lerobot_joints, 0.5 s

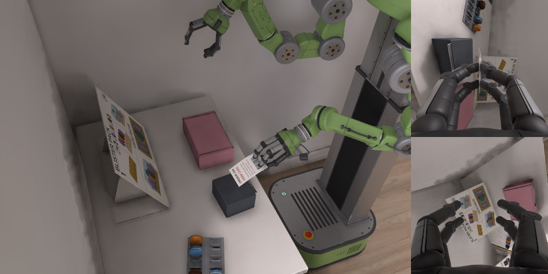R joints 9 -9 87 73 118 151 -48, 554 -270 373, 59 -9 -80, -72 37 -58, 65, tips 18 -41 147, 18 41 146, -18 41 146, -18 -40 147. L joints -21 -42 31 124 135 64 11, 480 144 172, 90 5 -43, 43 3 90, 0, tips 19 5 145, 18 -5 145, -18 -4 145, -18 6 145. Torso joints 684. Base. Camera 935 898 1192, -23 -65 -72, -94 33 0
{"right_j1.pos": 8.8, "right_j2.pos": -8.6, "right_j3.pos": 87.0, "right_j4.pos": 72.5, "right_j5.pos": 117.7, "right_j6.pos": 150.7, "right_j7.pos": -47.5, "right_grip.pos": 52, "right_thumb_x.pos": 18.3, "right_thumb_y.pos": -40.8, "right_thumb_z.pos": 146.9, "right_index_x.pos": 18.4, "right_index_y.pos": 40.7, "right_index_z.pos": 146.4, "right_middle_x.pos": -18.4, "right_middle_y.pos": 40.8, "right_middle_z.pos": 146.4, "right_ring_x.pos": -18.4, "right_ring_y.pos": -40.5, "right_ring_z.pos": 146.6, "left_j1.pos": -21.4, "left_j2.pos": -42.3, "left_j3.pos": 31.5, "left_j4.pos": 124.1, "left_j5.pos": 134.9, "left_j6.pos": 63.6, "left_j7.pos": 11.3, "left_grip.pos": 0, "left_thumb_x.pos": 18.5, "left_thumb_y.pos": 5.1, "left_thumb_z.pos": 145.1, "left_index_x.pos": 18.4, "left_index_y.pos": -4.7, "left_index_z.pos": 144.9, "left_middle_x.pos": -18.4, "left_middle_y.pos": -4.0, "left_middle_z.pos": 144.7, "left_ring_x.pos": -18.4, "left_ring_y.pos": 5.8, "left_ring_z.pos": 144.6, "t1.pos": 683.9, "forward.pos": 0.0, "left.pos": 0.0, "turn_left.pos": 0.0}

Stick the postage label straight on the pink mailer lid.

{"right_j1.pos": 8.8, "right_j2.pos": -8.5, "right_j3.pos": 86.9, "right_j4.pos": 72.5, "right_j5.pos": 117.8, "right_j6.pos": 150.7, "right_j7.pos": -47.5, "right_grip.pos": 52, "right_thumb_x.pos": 18.3, "right_thumb_y.pos": -40.6, "right_thumb_z.pos": 146.4, "right_index_x.pos": 18.4, "right_index_y.pos": 40.9, "right_index_z.pos": 146.5, "right_middle_x.pos": -18.4, "right_middle_y.pos": 40.4, "right_middle_z.pos": 146.5, "right_ring_x.pos": -18.4, "right_ring_y.pos": -40.0, "right_ring_z.pos": 146.6, "left_j1.pos": -25.6, "left_j2.pos": -39.4, "left_j3.pos": 33.5, "left_j4.pos": 121.1, "left_j5.pos": 135.1, "left_j6.pos": 66.7, "left_j7.pos": 7.1, "left_grip.pos": 0, "left_thumb_x.pos": 18.5, "left_thumb_y.pos": -21.3, "left_thumb_z.pos": 127.7, "left_index_x.pos": 18.4, "left_index_y.pos": 31.1, "left_index_z.pos": 118.1, "left_middle_x.pos": -18.4, "left_middle_y.pos": 31.4, "left_middle_z.pos": 118.0, "left_ring_x.pos": -18.4, "left_ring_y.pos": -29.2, "left_ring_z.pos": 119.3, "t1.pos": 683.9, "forward.pos": 0.1, "left.pos": 0.0, "turn_left.pos": 0.0}
